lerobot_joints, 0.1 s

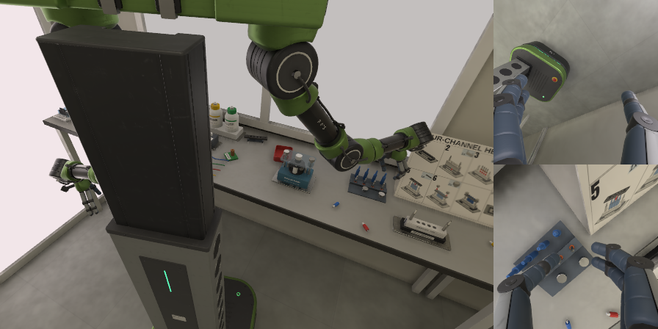R joints 57 35 59 35 -89 78, 467 -721 963, 5 -22 -97, -75 -65 11, 43, tips 0 -31 145, 12 30 146, -12 30 146. L joints 80 -1 77 33 -66 122, 195 548 764, -4 -24 -97, 87 47 -15, 126, tips 0 75 145, 12 -74 147, -12 -74 147. Torso joints 744. Base. Camera -487 -251 1663, 77 13 -63, 19 -98 4
{"right_j1.pos": 57.1, "right_j2.pos": 35.2, "right_j3.pos": 59.0, "right_j4.pos": 35.0, "right_j5.pos": -89.3, "right_j6.pos": 78.1, "right_grip.pos": 34, "right_thumb_x.pos": 0.0, "right_thumb_y.pos": -30.5, "right_thumb_z.pos": 145.0, "right_index_x.pos": 11.5, "right_index_y.pos": 29.6, "right_index_z.pos": 146.4, "right_middle_x.pos": -11.5, "right_middle_y.pos": 29.6, "right_middle_z.pos": 146.4, "left_j1.pos": 80.1, "left_j2.pos": -1.1, "left_j3.pos": 77.0, "left_j4.pos": 33.2, "left_j5.pos": -66.0, "left_j6.pos": 122.2, "left_grip.pos": 100, "left_thumb_x.pos": 0.0, "left_thumb_y.pos": 75.2, "left_thumb_z.pos": 145.4, "left_index_x.pos": 11.5, "left_index_y.pos": -74.1, "left_index_z.pos": 146.5, "left_middle_x.pos": -11.5, "left_middle_y.pos": -74.1, "left_middle_z.pos": 146.5, "t1.pos": 744.3, "forward.pos": 0.0, "left.pos": 0.0, "turn_left.pos": 0.0}

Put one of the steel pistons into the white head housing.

{"right_j1.pos": 57.1, "right_j2.pos": 35.2, "right_j3.pos": 59.0, "right_j4.pos": 34.9, "right_j5.pos": -89.4, "right_j6.pos": 78.1, "right_grip.pos": 20, "right_thumb_x.pos": 0.0, "right_thumb_y.pos": -16.0, "right_thumb_z.pos": 145.6, "right_index_x.pos": 11.5, "right_index_y.pos": 29.8, "right_index_z.pos": 146.4, "right_middle_x.pos": -11.5, "right_middle_y.pos": 19.1, "right_middle_z.pos": 146.9, "left_j1.pos": 80.1, "left_j2.pos": -1.1, "left_j3.pos": 77.1, "left_j4.pos": 33.2, "left_j5.pos": -66.0, "left_j6.pos": 122.2, "left_grip.pos": 100, "left_thumb_x.pos": 0.0, "left_thumb_y.pos": 75.2, "left_thumb_z.pos": 145.4, "left_index_x.pos": 11.5, "left_index_y.pos": -74.1, "left_index_z.pos": 146.5, "left_middle_x.pos": -11.5, "left_middle_y.pos": -74.1, "left_middle_z.pos": 146.5, "t1.pos": 744.3, "forward.pos": 0.0, "left.pos": 0.1, "turn_left.pos": 0.0}
